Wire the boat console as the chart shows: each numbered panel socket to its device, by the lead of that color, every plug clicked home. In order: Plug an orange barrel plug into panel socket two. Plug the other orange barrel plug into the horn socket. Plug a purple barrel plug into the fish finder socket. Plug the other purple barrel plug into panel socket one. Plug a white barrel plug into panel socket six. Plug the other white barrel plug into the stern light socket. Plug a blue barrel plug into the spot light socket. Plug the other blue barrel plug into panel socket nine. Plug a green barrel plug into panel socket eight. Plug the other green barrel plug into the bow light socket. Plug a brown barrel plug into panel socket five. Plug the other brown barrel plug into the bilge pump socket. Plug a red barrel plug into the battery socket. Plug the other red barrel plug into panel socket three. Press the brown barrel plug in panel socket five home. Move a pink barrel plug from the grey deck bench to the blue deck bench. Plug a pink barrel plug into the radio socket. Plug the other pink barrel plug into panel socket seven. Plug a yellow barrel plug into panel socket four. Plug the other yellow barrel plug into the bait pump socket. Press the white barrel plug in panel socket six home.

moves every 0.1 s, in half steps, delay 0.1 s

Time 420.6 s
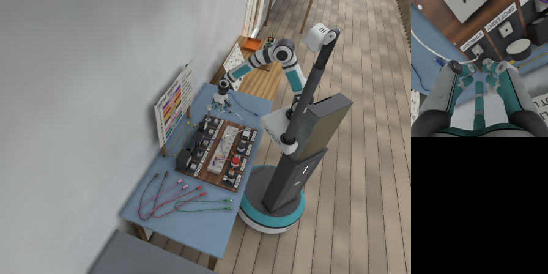C548 R537799589490599507408488537028t500478647i521493647m513518647r487518647l479494647e617669557

R504454499
R502484500
hold
hold
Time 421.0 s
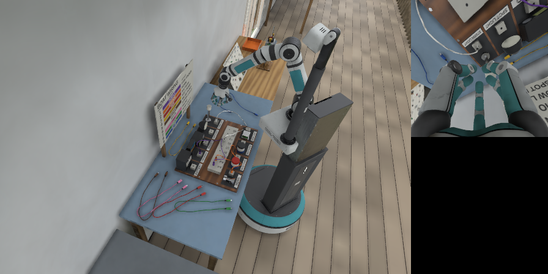C548 R537791589490599507408488537028t500478647i521493647m513518647r487518647l479494647e620667556

B501501500
B507506500
B519514500
B530523499
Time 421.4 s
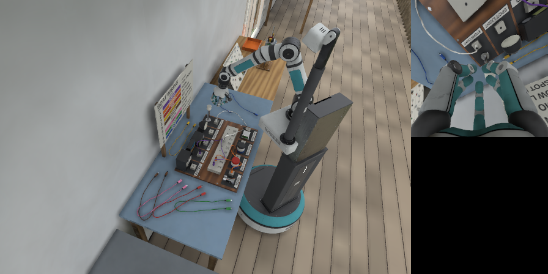C548 R536791590490599507408488537028t500478647i521493647m513518647r487518647l479494647e615668558

B537529499
B538530499
B534526500
B525519500
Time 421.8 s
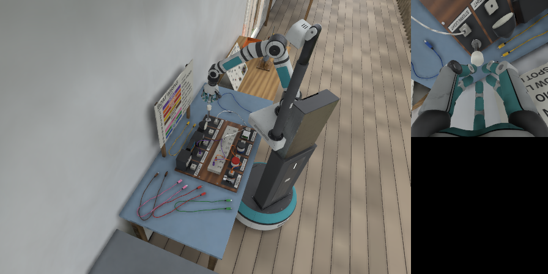C548 R518792597490599507408488538028t500478647i521493647m513518647r487518647l479494647e601668564

B512509500
hold
hold
hold
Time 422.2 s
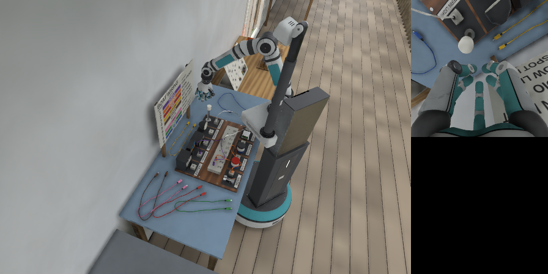C548 R512791601490599507408488538028t500478647i521493647m513518647r487518647l479494647e594667567

hold
hold
hold
hold
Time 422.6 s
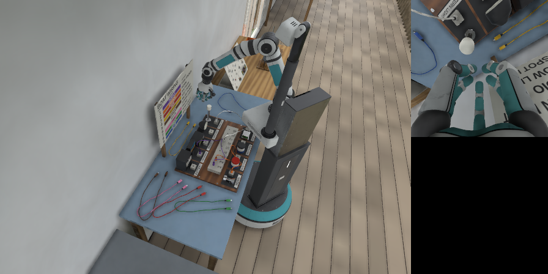C548 R511792601490599506408488538028t500478647i521493647m513518647r487518647l479494647e593668567

R525502514499494494500
R546508530497484486500
R563512543494474481500
R572514550491468475500
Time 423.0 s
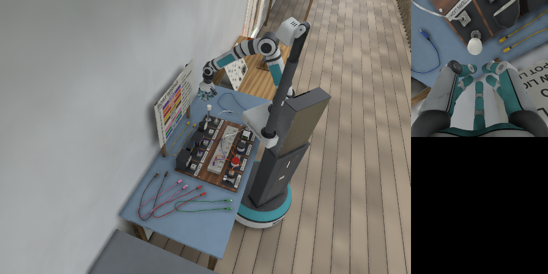C548 R518793605496600505405495530028t500478647i521493647m513518647r487518647l479494647e594668570

R574516551489464474500
R574516549485460474500
R572518548479458475500
R567522547478460478500
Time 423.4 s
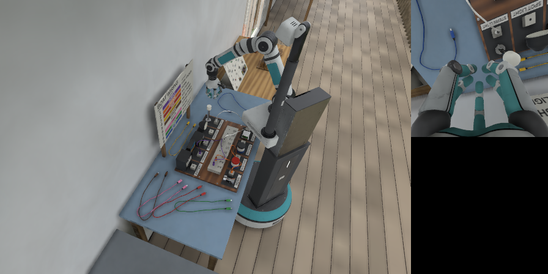C548 R534797616515599496401515501028t500478647i521493647m513518647r487518647l479494647e592671578

R561532542474462478500
R554540537472462481500
R547550532468464481500
R539560525467466484500
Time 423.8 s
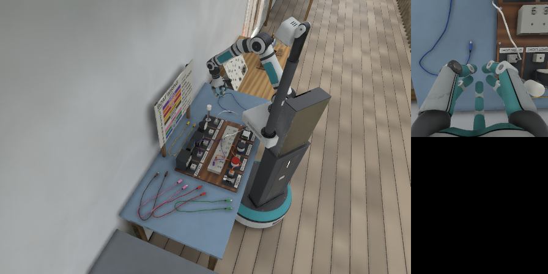C548 R547804625533593483409527468028t500478647i521493647m513518647r487518647l479494647e585681590

R530570521467466486500
R521576514465466488500
R514580510470472491500
R511578506477480494500
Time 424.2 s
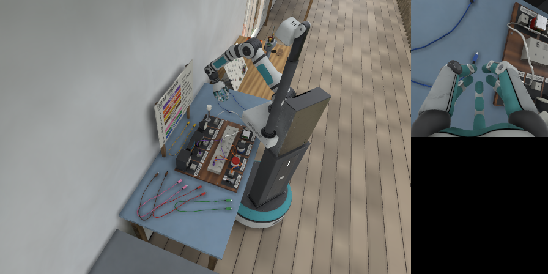C548 R552818629548583471422524442028t500478647i521493647m513518647r487518647l479494647e578694600

R506564501487488494500
R504548499495496497500
R502526500
R502508500500500500500
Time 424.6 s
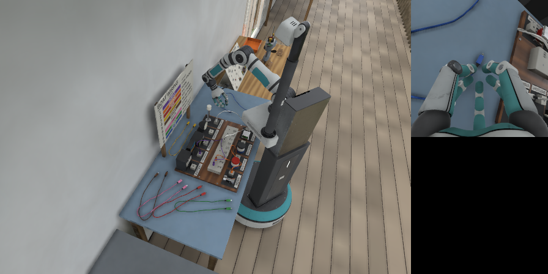C548 R554833630555577466430520432028t500478647i521493647m513518647r487518647l479494647e572709605

hold
hold
R521502490500498500500t500498500i502500500m501501500r500501500l498499500
R537508481500496500500
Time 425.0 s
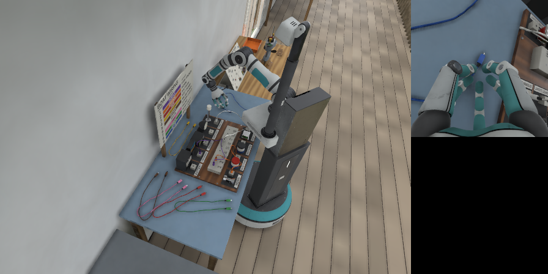C548 R553834630555576466430520432028t500478647i521493647m513518647r487518647l479494647e571710606

R543514478
R539520481500498502500
R528522487
R513518494t500502500i498500500m499498500r501498500l502500500
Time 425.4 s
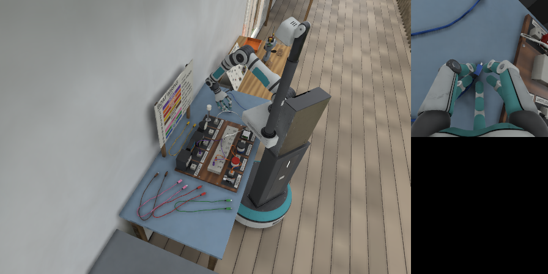C548 R562837626555577467431520430030t500476647i522493647m514519647r487519647l478493647e573708606

R506512497t500506500i495501500m497496500r503495500l505502500
R504508497t500509500i492502500m495493500r505493500l508503500
Rt500506500i490503500m496496500r503496500l509504500
R502502500t500506500i495502500m496495500r500499500l499500501
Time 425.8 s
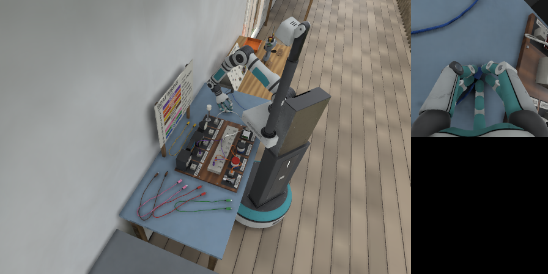C548 R563841625555577467431520430018t500484647i517494647m511514647r491514647l484494647e572709606

Ri497501499m498497499r500498499l500501499
R500500500t500503498i496501497m497496497r502494497l504503497
R498500502t500504497i493502495m496494495r504491496l508504496
Rt500503497i494502496r504492496
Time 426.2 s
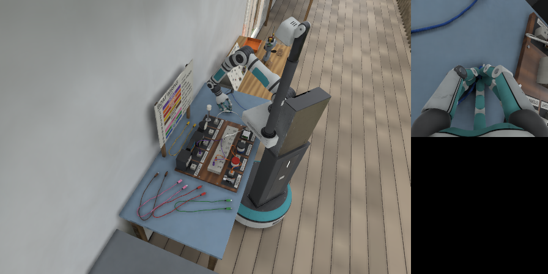C548 R563841625555577467431519430011t500488646i512496646m508510646r493513646l486494646e572709606

Rt500503498i494502497m497495497r504492496l507504496
R502498500l506505497
hold
hold
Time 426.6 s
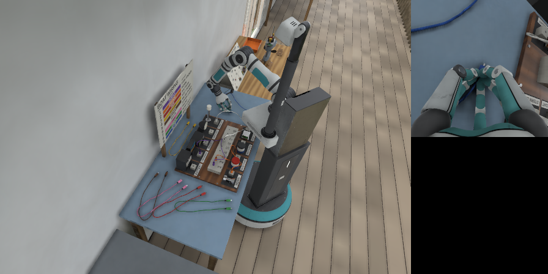C548 R562841625555577467431520430006t500489645i510497645m506509644r496511645l490493645e572710606

Rt500501500i498501499m499498499r500495498l502504498
hold
hold
Rl503504498
R502496500
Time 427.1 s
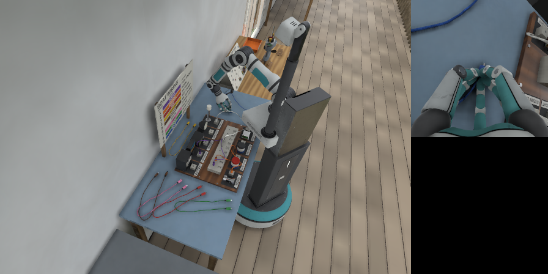C548 R562841625555577467431520430007t500489645i511496645m506509645r495512646l489493645e572710606

R502494500
R502490500i497501498
R502484498
R502474500513506496500t500502499
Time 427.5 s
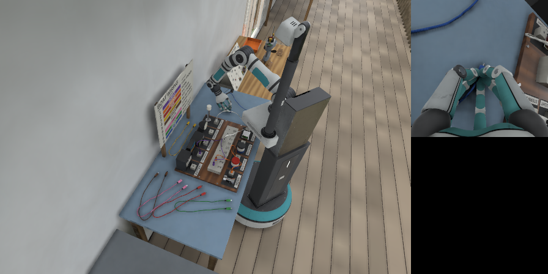C548 R562839625555577467431519430007t500489645i511496645m507509645r494512646l489493645e572708606

R500464502534514488500
R498460502548520485500i496502498m497497498r502494497l504505498
R496464501552522486500t500503499i495502498r502493497l505505497
R496470503555524490500t500503498i494502497m497496497r502492496
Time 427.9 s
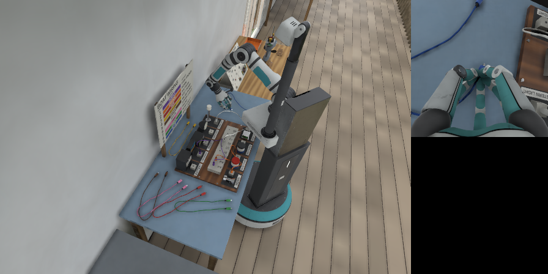C548 R562833626559579482427542447007t500489645i511497645m506509645r495512646l489493646e573702601

R497474505556524494500m497495497l506505496
R496476503554524496500t500503498r503492496
R496478501553526500500
R496482503554526504500
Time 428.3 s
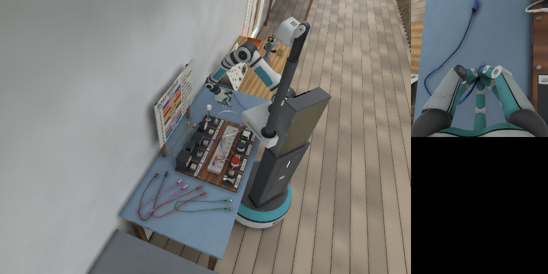C548 R561827627561579504422560483006t500489645i510497645m506509644r495512646l490493645e572695593

R498486502554526508500
R498492500553526511500r502492496
R498494500552526515500l505505497
R498498500550526517500
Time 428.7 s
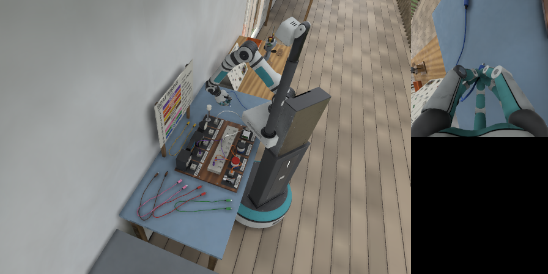C548 R559825629558578524419553523006t500489645i510497645m506508644r495511646l490493645e572691587

R500502498549528522500
R502508498545528524500
R502512498543526527500
R504516497540526527500
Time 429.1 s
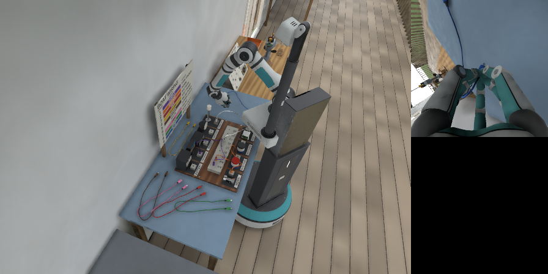C548 R559826629551575541420525554006t500489645i510497645m506508644r495511646l490493645e571689583

R506518497538528530500
R508524497534528532500
R508530497532528533500
R505524495523522526500
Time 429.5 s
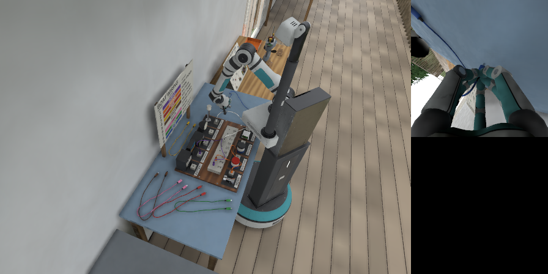C548 R559832629543573553434486574006t500489645i510497645m506508644r495511646l490493645e568692581

R504510497510510512500
Rt500502499i496502498m497497498r502493496l504505497
Ri497501498m498498499r501494497l503505498
hold
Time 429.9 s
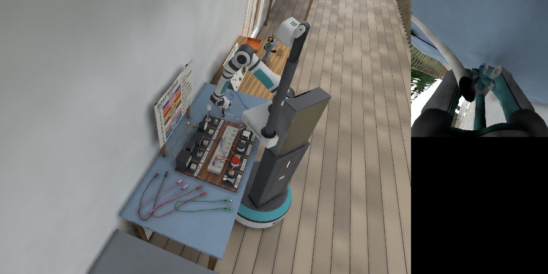C548 R559834629542573554438479576006t500489645i510497645m506509644r495511646l490493646e567693580

hold
hold
R504506501495500505500t500501500i497501499m499498499
R504514501490500510500r501494498l503504498
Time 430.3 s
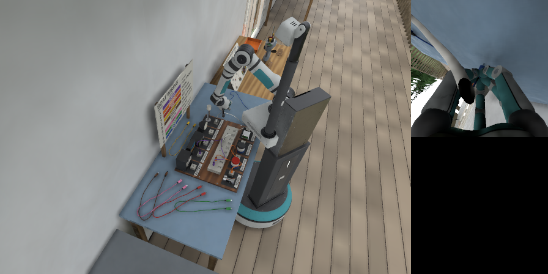C548 R559834629541574554438479576007t500489645i510496645m506509645r494512646l489494646e567693580

R502512500490500510500r501495498
R497506494493500505500i497501499l503504498
R494504491491500508500t500500499i499501499m500499500r500496498l502503499
R496504491486500511500t500498500i501500500m501501501r499498499l500502500
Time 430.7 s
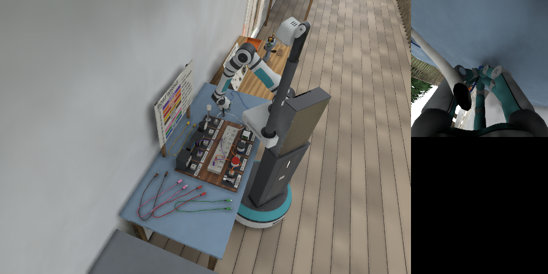C548 R558836628536580548440481578009t500488646i511496646m506509645r493513647l487494646e569691582

R501502496477500516500t500497501i503499501m502503501r499499500l499501500
R504498499470500524500r499499500
R507496503466500527500r499498500l500502500
R509496504464500527500r499497499
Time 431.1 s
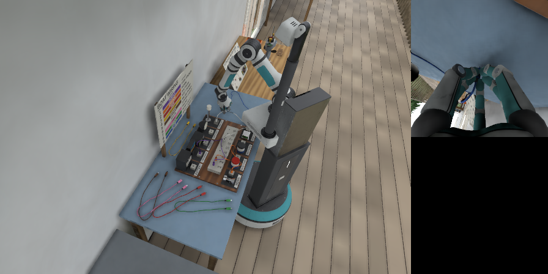C548 R558836627523593530442488581014t500486647i513496646m508512646r492514647l486494647e578684586

R507496505468500524500
R507496505471500521500l501503499
R507496505473500521500r500496499
R507498505475500521500l502504499
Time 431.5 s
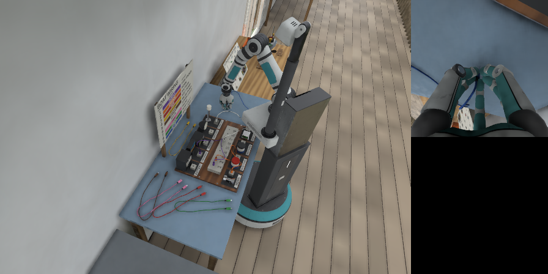C548 R558835627509599511443496582014t500486647i513495647m508512646r492513647l485494647e585681591

R507498505475500521500
R507498505473500521500
R507500505471500521500r499495498
R505500503475500521500r498495498l501505499
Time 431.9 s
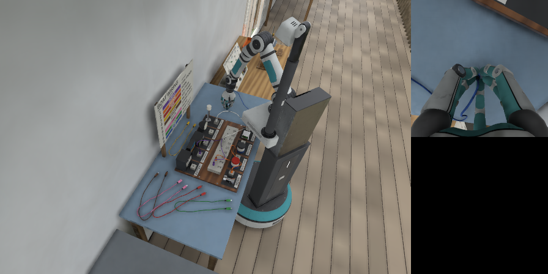C548 R559834628492599490444504582013t500485647i513495647m508512646r493513647l487494647e594681599

R502500502486500513500
hold
Rr499500500l500501500
Rr500501501l500499500
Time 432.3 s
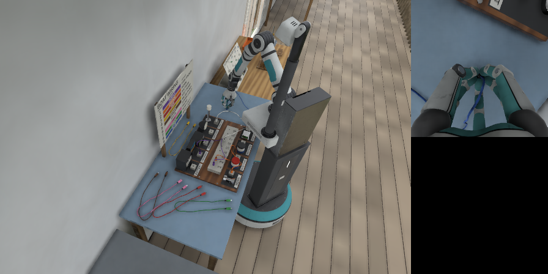C548 R559834628487598484443506582012t500485647i513495647m508512646r491510646l487497646e595682602

Rr500501501
R504498499502500498500t500503500i497501500m499498500r502499501l503500500
R504498501507500495500t500502499i498501499m499498499r502499499l503500499
R507498503511500492500t500505498i494502497m497495497r504495497l507502497
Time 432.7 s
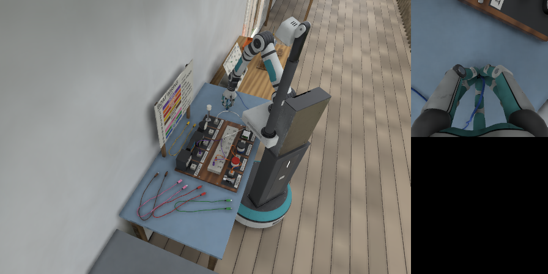C548 R559834629488598485443506582011t500487647i513496647m508511646r492511647l488496647e595682601

R507498505512500490500i494502497m496495497r504495497
R507500505513500492500t500504498l506502497
R505504505511500494500t500500501i502499501m502503502r499502501l499499501
R505504503507500495500t500501500i498500499m500499500r501499499l502500499
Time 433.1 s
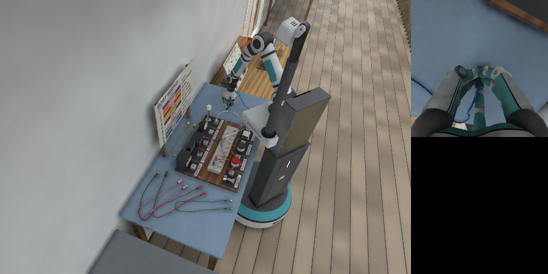C548 R560835630495600495444502583005t500490645i510497645m506509645r494509645l490497646e593681598

Rt500502499i496501498m498498498r502497498l505501497
hold
Rt500502499r503496498
R504502499m498497499
Rt500505497i492502496m496494496r505492495l509503495
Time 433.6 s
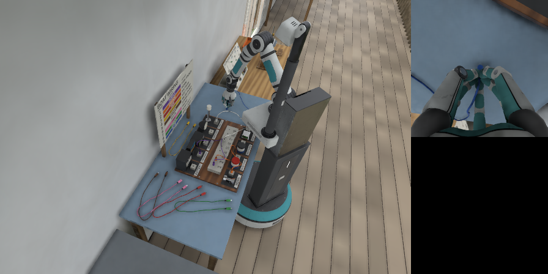C548 R560835630497600496444501583004t500490645i509497645m506508644r494509646l490497645e593681598

Rt500510494i485504491m492488491r509487490l516505490
R504500499t500512492i482505488m490486488r511485487l519506487
hold
Rm490487489
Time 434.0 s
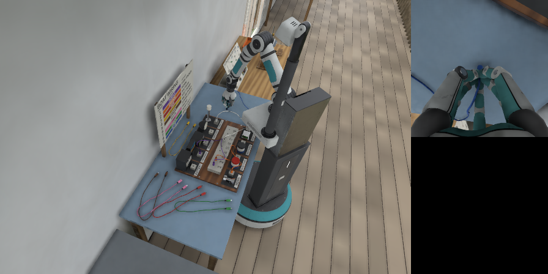C548 R561835630497600496444501583002t500491645i509497645m506507644r495508645l492497645e593681598

hold
R502496500
R502490500
R502480500
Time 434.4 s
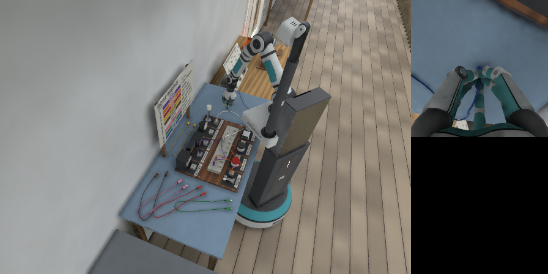C548 R561834630497600496444501583002t500492645i509497645m506507644r495508645l492497645e593681598

R504472499
R504474499
R504486497
hold
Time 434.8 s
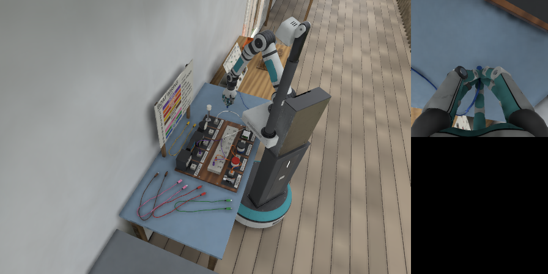C548 R561830630497600496443501582002t500492645i509497645m506507644r495508645l492497645e595678596

hold
R502472498505498503500
R501442494509494504500t500519487i473509478m484478479r517477478l528509477
R497420482515482503500t500527478i464512464m478471466r522469464l537512463
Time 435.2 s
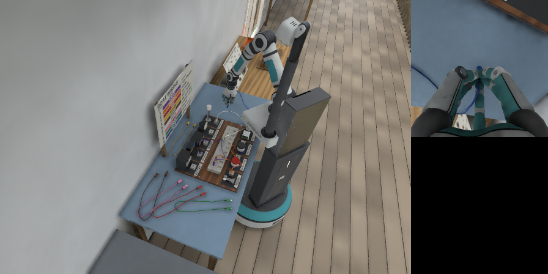C548 R561827630496600497443500582002t500492645i509497645m506507644r495508645l492497645e597676594

R490412467520470500500t500527477i463512462m478470464r522469462l537512461
R481422451522460498500
R477438439522454496500l538512461
R473456432519452494500
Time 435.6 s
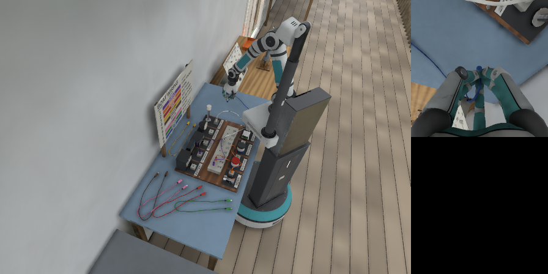C548 R557808622494599512424487564001t500493644i508498645m506507644r495507645l492498645e607663573

R473472428517452493500
R473482428517452493500
R473488430515452493500
R473494430515452493500
